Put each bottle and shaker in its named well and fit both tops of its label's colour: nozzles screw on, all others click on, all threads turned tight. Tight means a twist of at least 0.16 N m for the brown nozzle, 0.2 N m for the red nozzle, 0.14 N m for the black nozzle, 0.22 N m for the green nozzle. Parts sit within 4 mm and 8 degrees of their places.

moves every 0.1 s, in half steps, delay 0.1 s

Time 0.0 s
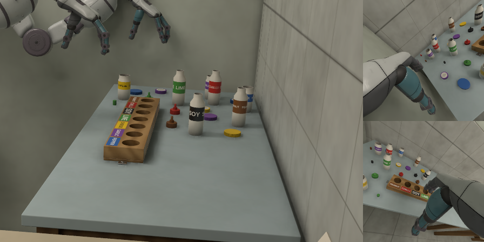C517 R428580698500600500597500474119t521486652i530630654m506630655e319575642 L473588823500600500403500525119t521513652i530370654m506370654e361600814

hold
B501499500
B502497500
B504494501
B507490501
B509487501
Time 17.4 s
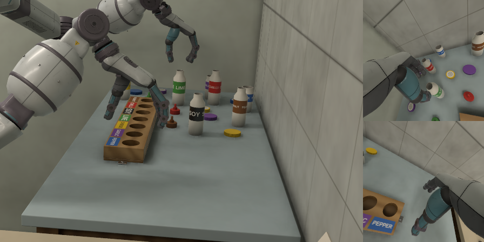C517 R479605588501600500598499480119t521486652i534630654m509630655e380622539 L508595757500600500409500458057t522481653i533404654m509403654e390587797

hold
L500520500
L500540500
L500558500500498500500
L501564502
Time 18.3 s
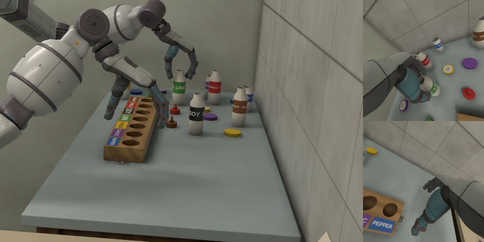C517 R479605588501600500598499480119t521486652i534630654m509630655e380622539 L508612757500600500410500457057t522481653i533404654m509403654e385594795

L500514500
hold
hold
Lt500496500i500503500m500503500
Lt500493500i500507500m500506500
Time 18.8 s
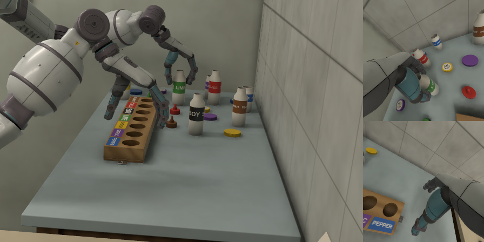C517 R479605588501600500598499480119t521486652i534630654m509630655e380622539 L508616757500600500410500457057t522481653i533404654m509403654e384595794

Lt500490500i500510500m500510500
Lt500490500i500510500m500511500
Lt500498500i500501500m500501500
Lt500494499i500502499m500500499
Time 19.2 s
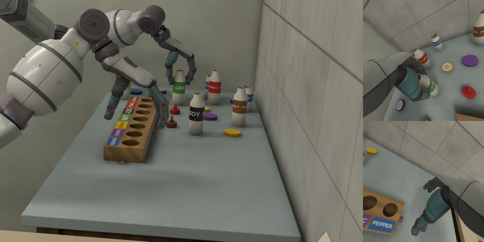C517 R479605588501600500598499480119t521486652i534630654m509630655e380622539 L508616757500600500410500457041t521474653i534412655m509413655e384595794

Lt501488497i499504498m500501498
Lm500504499
L499490498500502500500t501488498i499508499m500506499
L499470498
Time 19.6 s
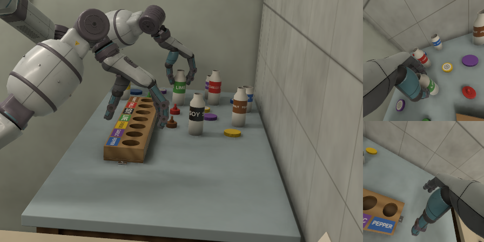C517 R479605588501600500598499480119t521486652i534630654m509630655e380622539 L508616757500600500410500457040t521471652i534410654m509411654e384595794

L496450488500506500500
L490438472500510500500
L480442449500514500500
L474450428500516500500
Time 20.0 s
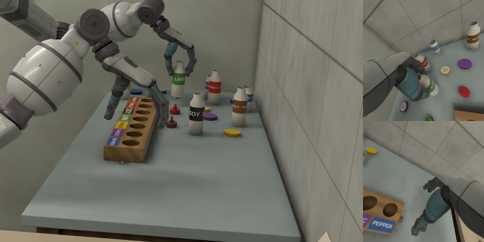C517 R479605588500600500598499480119t521486652i534630654m509630655e380622539 L507605753501600500407501462040t521472653i534412655m509412654e386592795

L468468413500516500500
L466480405500516500500e524506485
L465492403498516501500
L465496403498516501500
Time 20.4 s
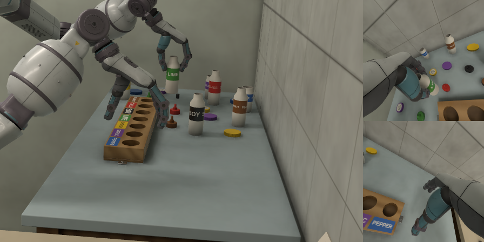C517 R479605588500600500598500480119t521486652i534630654m509630655e380622539 L500599734501600501404502474040t521472653i534412655m509412654e391592793

L463500402499514503500
L463500402499514503500
L464500401498514501500
L465500403498514501500
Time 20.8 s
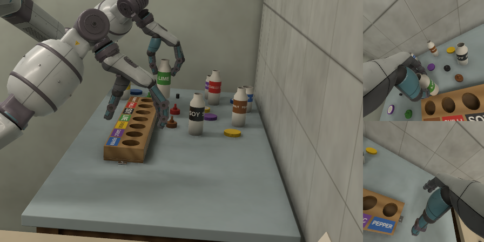C517 R479605588500600500598500480119t521486652i534630654m509630655e380622539 L494599716501600500401501483040t521472653i534412655m509412654e397597787

L465500403500514500500
L465500403500516500500
L464500401498516501500t502488498
L463500402498514501500
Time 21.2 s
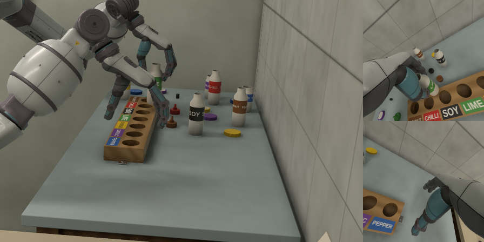C517 R479605588500600500598500480119t521486652i534630654m509630655e380622539 L487599695501600501400501493040t521472653i534412655m509412654e405602777

L464502406498514501500
L468504413500514500500
L476512432500512500500e522514459
L484522456499508503500e505510479
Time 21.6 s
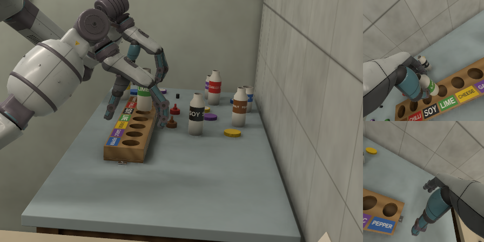C517 R479605588500600500598500480119t521486652i534630654m509630655e380622539 L479600673501600500400501505040t522472653i534412655m509412654e413608764

L492520480498506501500
hold
hold
L500500500
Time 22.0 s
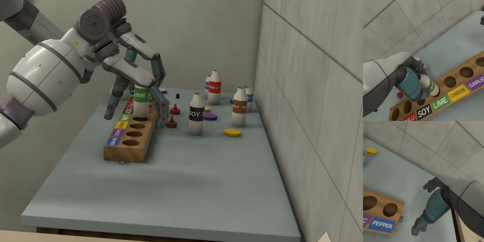C517 R479605588501600500598499480119t521486652i534630654m509630655e380622539 L478603669501600500400501509040t522472653i534412655m509412654e413609762

hold
L500504500
L497512504499500498500
L497520504
L498522501
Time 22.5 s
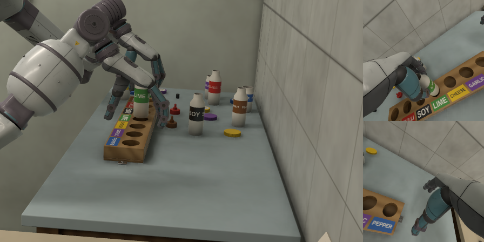C517 R479605588501600500598499480119t521486652i534630654m509630655e380622539 L478604669501600499400501509040t522472653i534412655m509412654e412610762

L500524500
L500530500
L500532500
L500526500
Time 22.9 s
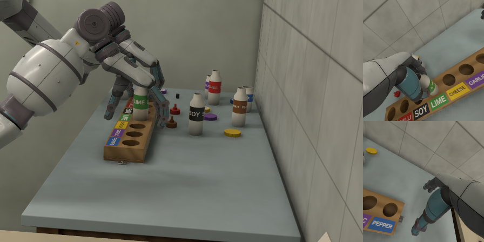C517 R479605588501600500598499480119t521486652i534630654m509630655e380622539 L478608669502600499400502509040t522472653i534412655m509412654e408612764

L498520501t501494499i499504499m500502499
L500512500t501500500i500501500m500501500
L500506500t500501500i500499500m500499500
Li500499500
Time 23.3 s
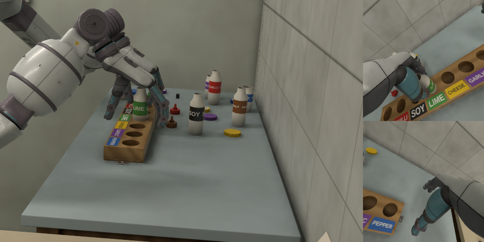C517 R479605588501600500598499480119t521486652i534630654m509630655e380622539 L478614669502600499400502509041t522473653i534412655m509412654e406613765

Lt499500500i500499500m500498500
L500502500t500501500i500499500
Lt500504500i500496500m500496500
Lt500504500i500496500
hold
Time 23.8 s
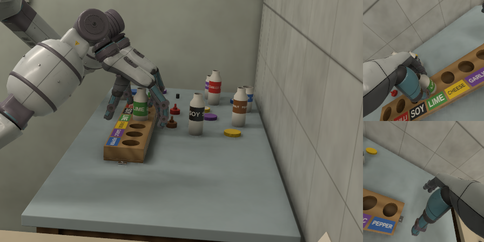C517 R479605588501600500598499480119t521486652i534630654m509630655e380622539 L478614669502600499400502509045t522475653i534409655m509409654e405613765

R500502504503500501500t500502501i500497501m500498500 L500494500
R499504516508500498500t500505501i500494501m500494500 L500476500
R499506532516502496500t500509501i500491501m500491500 L500456500t500497500i500503500m500502500
R496508552524504494500t500511501i500490500m500489500 L500436504500494500500i500501500m501500500
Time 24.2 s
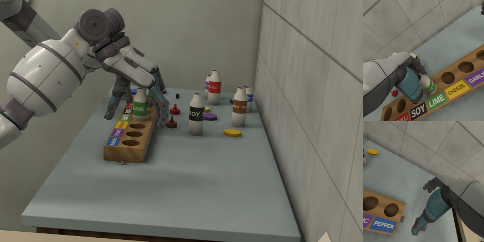C517 R479606589501600503598500480119t521488652i534627654m509628654e380622540 L478612669502600499400502509051t522478653i534406655m509407654e406613764

R496510565530504493500t500512501i500490500m500489500 L501432515500488500500t500491499i499504499m500503499
R495512573532502492500i500490500m500489500 L502444535500482500500t499499500i500502500m500501500e526476502
R494514575534502491500t500504499i500490500m500489500 L503466557502476499500t500498500i500502500e513454543
R495514577536504490500t500501498i500489500m500489500 L504490581503470501500t500493499i500505500m500504500e493426587
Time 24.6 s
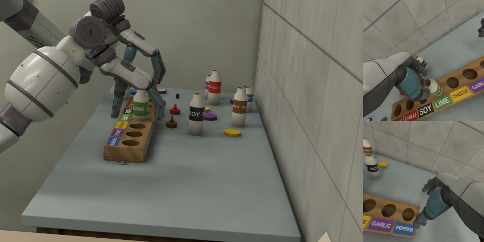C517 R478607603505597523597500477092t522502655i534614655m509615654e376630551 L478599672502600499400502501042t522472653i534409654m509409654e413609763

R494514580536504490500t500504499i500489500m500489500 L503506597501468502500t500501500i500501500m500501500e470428599
R493516578536504490500t500508500i500495500m500495500 L504518604500466500500e450456582
R493518578536504490500t500510500i500496500m500496500e450534538 L504528602500466500500i500498500m500499501e444478565
R496516574535504489500t500501500i500499500m500499500e451524519 L506530598502464499500e444482556
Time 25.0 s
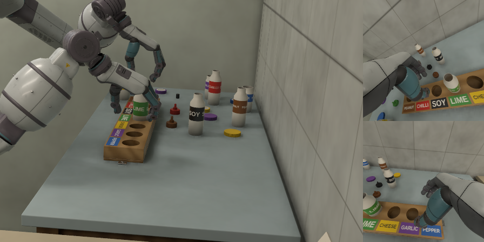C517 R477610618511589544597501475077t522505653i534603655m509603655e367640564 L478599689502600500402502481038t522470653i534412654m509411654e407596780

R496518570533504490500t500506500i500494500m500494499e452518503 L506532598502464499500
R495516568533502490500t500500499i500499500m500499500e455516508 L504532599502464499500
R495514564529502491500t500504500e457518520 L505530601503464501500
R494514557526502493500t500503500i500503500e461514516 L505532601503464501500
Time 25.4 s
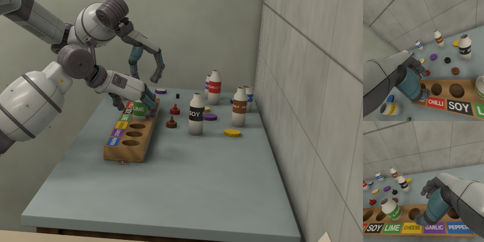C517 R476613635518575564596500473067t522511654i534599655m509599654e357644566 L479606710503600500410502456043t521474653i534411654m509410655e394592792

R496512549523502492500i500501500e469510505 L505532601502464499500
R498512544521502493500e471510506 L504532599502464499500
R498510539520502494500e477506503 L503530597503464501500
R497508538517502493500e482502496 L505530601503464501500
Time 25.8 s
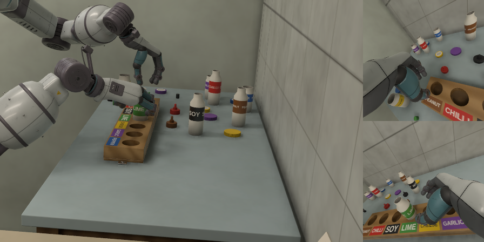C517 R475615648522559577596501472065t522515653i534600655m509600654e350646569 L479613735502600501427502431043t521474653i534410654m509410655e384587800

R497508533515502494500e480506506 L506532598503466501500
R497506529513502495500e481508519 L505534592502468499500
R499504523510502497500e483508523 L502534578502470499500
Re490504514 L502534551502476499500
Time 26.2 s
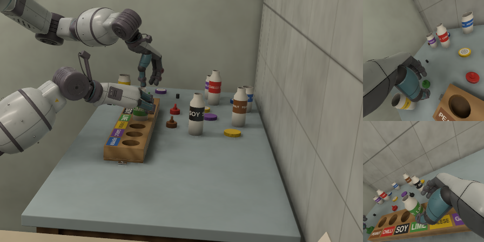C517 R474616656525549583596501471065t522515653i534600655m509600654e346648570 L480620755501600502447502415043t521474653i534410654m509410655e376583804

R501502502502500499500 L502530526503484501500
L501518511
hold
hold
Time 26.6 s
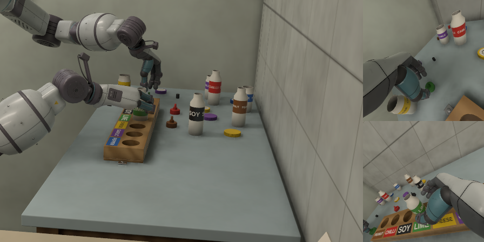C517 R474616657526547584596501470065t522515653i534600655m509600654e345648572 L480626763501600503458503409043t521474653i534410654m509410655e374585804

L499500498
hold
hold
L502500499
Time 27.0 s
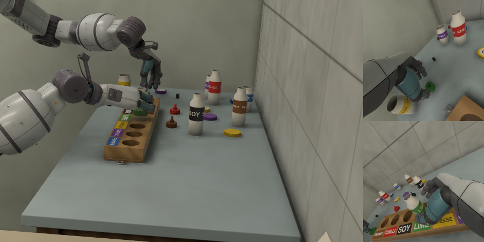C517 R474616657526547584596501470065t522515653i534600655m509600654e345648572 L480626763501600503458503409043t521474653i534410654m509410655e374585804

hold
hold
R506506515e510498493 L500514500499500498500
R510514528e518494486 L500530500
R512520536e517498498 L500540500499500498500
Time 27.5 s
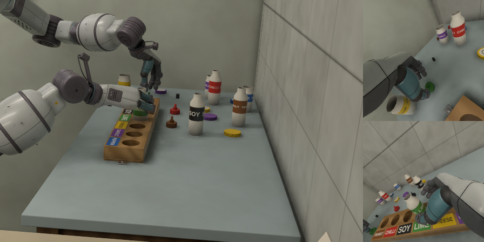C517 R474617658526547584596501470065t522515653i534600655m509600654e346648571 L480626763501600503458503409043t521474653i534410654m509410655e374586803

R512520536502502499500e515498503 L502538499
R509518531e515498499 L500534500
R507512521499500498500e514494493 L500522500
R504506512e509496495 L499510498
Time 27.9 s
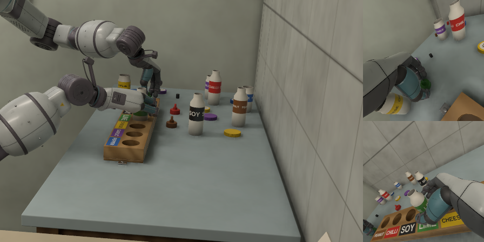C517 R477621666527547584595500470065t522515653i534600655m509600654e349647571 L480634763502600503458503409043t521474653i534410654m509410655e372589802

Re504498498
L500502500
Rt500501500i500498500m500498500 Lt500499500i500501500m500502499
Rt500505500i500495500m500495500 Lt500495500i500505500m500506499
Rt500508500i500492500m500491500 Lt500492500i500508500m500509500
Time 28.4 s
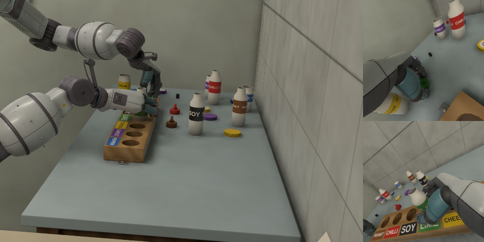C517 R477621667527547584595500470064t522515653i534600655m509600654e351646570 L480636763502600502458503409043t521473653i534411654m509410655e372589802

Rt500511500i500490500m500490500 Lt500489500i500510500m500511500
Rt500511500i500489500m500489500 Lt500498500i500501500m500499500
Rt500509500i500494500m500495500 Lt500495499i500501500m500500499
R500500500t500499500i500499500m500499500 Lt501490498i499502499m500502498
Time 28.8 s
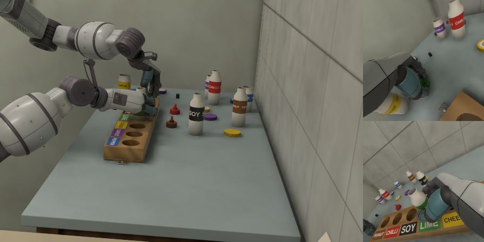C517 R477621667527547584595500470044t522525654i534589655m509590655e351646570 L480635763502600502458503409030t521468653i534418655m509418655e372589802

Rt500503499i500499499m500498499 Lt501490498i499504499
Rt500508498i499496499m500495498 Lt501489498i499506499m500506499
Rt500512498i499495499m500494498
L500498500
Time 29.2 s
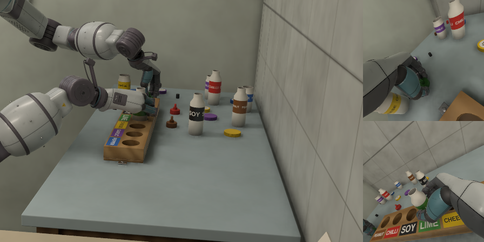C517 R477621667527547584595500470043t522525653i534588655m509589655e351647570 L480636763502600502458503409029t522466653i533417654m509417654e372589802

Rt501512498i500493499m500492498 L500480500500502500500m500506498
L501458497498506501500
L501432484498514501500
Ri499494499 L499416467498520501500
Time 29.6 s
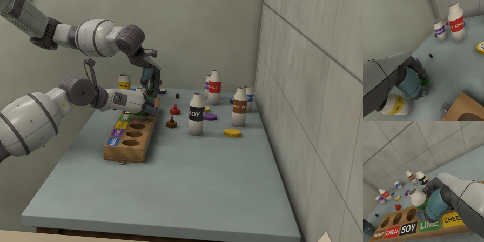C517 R477621667527547584595500470042t522526653i534587655m509589655e351647570 L480631763502600502456502410028t522466653i534418655m509418654e372587803

L498414445497524504500
L498424427496526505500
L498440411496528505500e552480491
L498452402497528504500e559478487
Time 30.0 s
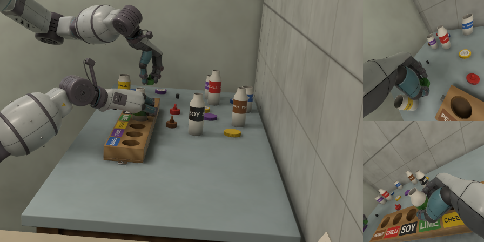C517 R477621667527547584595500470042t522526653i534587655m509589655e351647570 L480616754501600500444501417028t522466653i534418655m509418654e378583804

L498462397497526504500e562504472
L496470394496526505500e564526458
L497478391496526505500e568516458
L497478391497524504500e572496460
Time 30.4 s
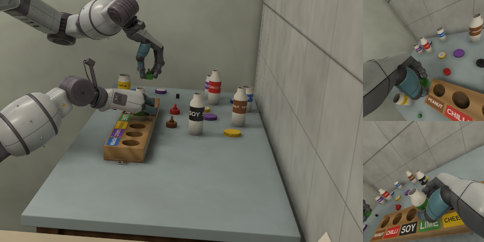C517 R477621667527547584595500470042t522526653i534587655m509589655e351647570 L479606730498600499427497432028t522466653i534418655m509418654e391583798

L497480391497524504500e575480463
L497482391496524505500e577470462
L497482391497524506500e579464461
L498480393497524504500e579460457
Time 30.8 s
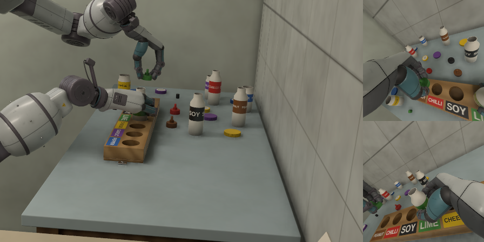C517 R477622667527547584595500470041t522526653i534587655m509589655e351647570 L479601707495600498416495446028t522466653i534418655m509418654e407580790

L497480391497526504500e577456453
L496482394497524506500e576452451
L497484400496522505500e570446452
L498492411497520504500e561444457
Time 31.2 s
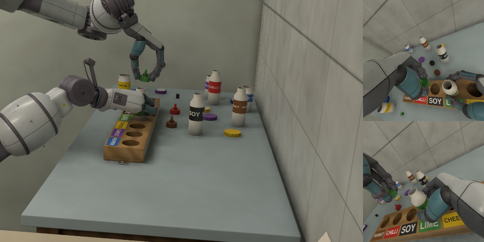C517 R477621667527547584595500470042t522526653i534587655m509589655e351646570 L479597684491600499408492462028t522466653i534418655m509418654e425571780

L498504436497516504500e540454472
L500516462496510502500e519480484
L501514484
L501506497498502501500
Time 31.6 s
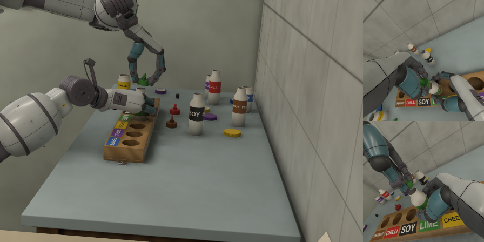C517 R477621667527547584595500470041t522526653i534587655m509589655e351647570 L479598669489599500404490473028t522466653i534418655m509418654e434563773

L500500500
hold
hold
hold
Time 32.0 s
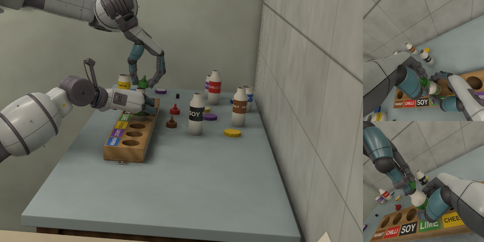C517 R477621667527547584595500470041t522526653i534587655m509589655e351647570 L479598669489599500404489474028t522466653i534418655m509418654e434563773

L499500503
hold
hold
hold
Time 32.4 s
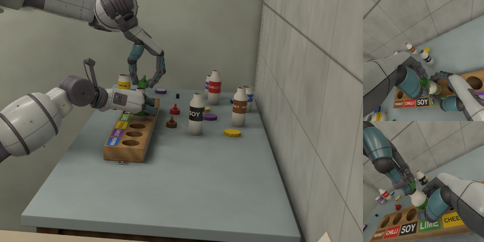C517 R477621667527547584595500470041t522526653i534587655m509589655e351647570 L479598669489599499404489474028t522466653i534418655m509418654e434563774

L498500501496500497500
L496498502493498495500
L493498504490498494500
L493500504490500494500
L494502501490500494500
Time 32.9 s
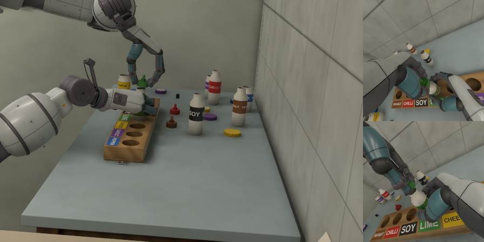C517 R477621667527547584595500470041t522526653i534587655m509589655e351647570 L478598669492600495404491474028t522466653i534418655m509418654e432563776

L496500500491498496500
L496504502
L498508501499500498500
L499510498
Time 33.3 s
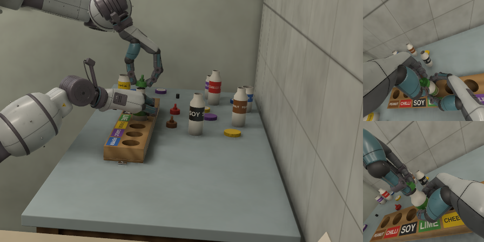C517 R477621667527547584595500470041t522526653i534587655m509589655e351647570 L477598669495599489404493474028t522466653i534418655m509418654e429564779

L497510495
L495510496506500495500
L495508496512500489500
L497508495514502488500
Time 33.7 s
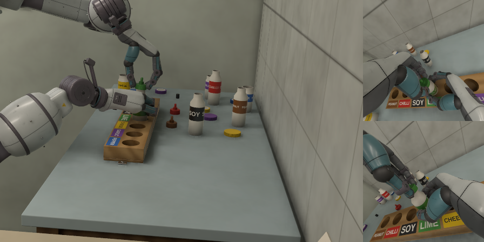C517 R477621667527547584595500470041t522526653i534587655m509589655e351647570 L477601669497600491404495474028t522466653i534418655m509418654e429565778

L498508496512500489500
L497504499508500494500
hold
L500500500
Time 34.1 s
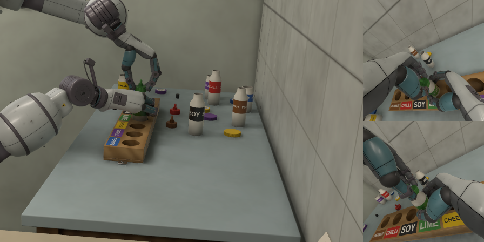C517 R477621667527547584595500470041t522526653i534587655m509589655e351647570 L477602668504600500403504474028t522466653i534418655m509418654e432567775

hold
Rt502513498m499492498 L500500500500504500500t500488497i500506498
Rt502514498i499493499 L500500500500520500500t500487497m499506498
L499500503500540500500e469474545
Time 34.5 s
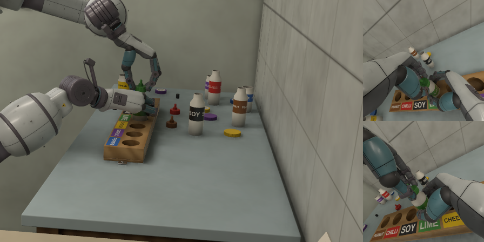C517 R477621667527547584595500470041t522526653i534587655m509589655e351647570 L477602668504600500403504477028t522466653i534418655m509418654e432566775

Rt501514497 L499500503498564501500
L499500503498584501500
L500500504497592499500e431454579
L500500504496592500500
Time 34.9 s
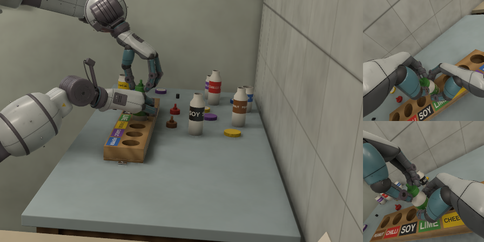C517 R477621667527547584595500470041t522526653i534587655m508589655e351647570 L477602668504600500404504527028t522466653i534418654m508418654e423560786

L499500503495586503500e456456545
L501500502495578503500
L503500501496574500500
L504502503496572502500
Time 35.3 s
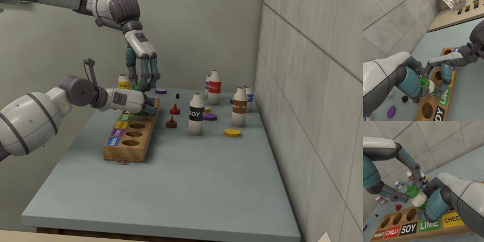C517 R477621667527547584595499470041t522526653i534587655m509588655e350646570 L476602669502600498436503577028t522466653i534418654m508418654e414552796

L504500503496570502500
L504500500496572502500e526500480
L502500499498574501500
L502500499498576501500
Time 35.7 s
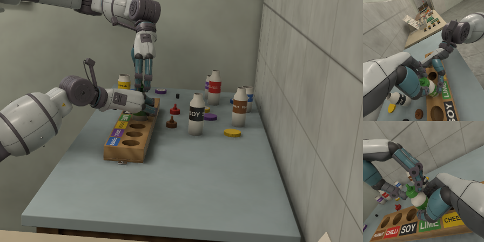C517 R477621667527547584595499470041t522526653i534587655m509588655e350646570 L477603669500600496484504599028t522466653i534418654m508418654e416551794

L502500499499584503500
L504500498499588503500t500491498i499505499m500504499
L503500496501574502500t500497500i500501500m500501500
L501500497501552502500t500501500i500499500m500499500e541506454
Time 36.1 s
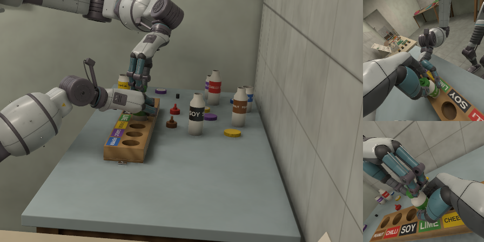C517 R477621667527547584595499470041t522526653i534587655m508588655e350647570 L477603669498600496543505590028t522466653i534418654m508418654e426556784

L499498498503528501500
Lt500501500i500499500m500499500
L498500501i500499500m500499500
Lt500503500i500497500m500496500
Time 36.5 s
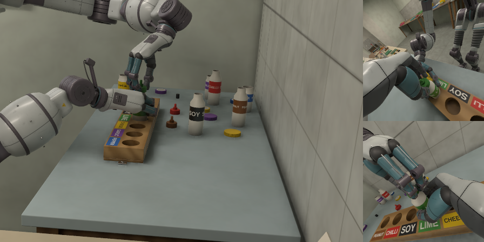C517 R477621667527547584595500470041t522526653i534587655m508588655e351647570 L477602669497600497558504581031t522468653i535417654m508416654e432557778

Lt500506500i500495500m500493500
hold
Lt500503500i499497500m501498500
hold
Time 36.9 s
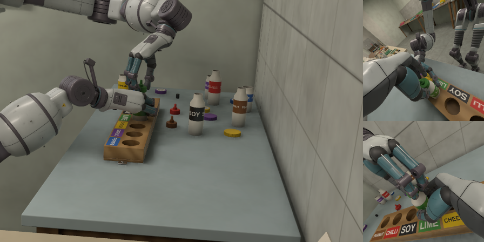C517 R477621667527547584595500470041t522526653i534587655m508588655e351647570 L477602669496600498558504582042t522473653i535412655m508410655e432557778

Rt502520496i499490497m500489496 L500500500500488500500
Rt502521495m500488496 L500500500500468500500
Rt502522495 L498498501500444500500
Rt502523495i499490498 L496498502502422499500
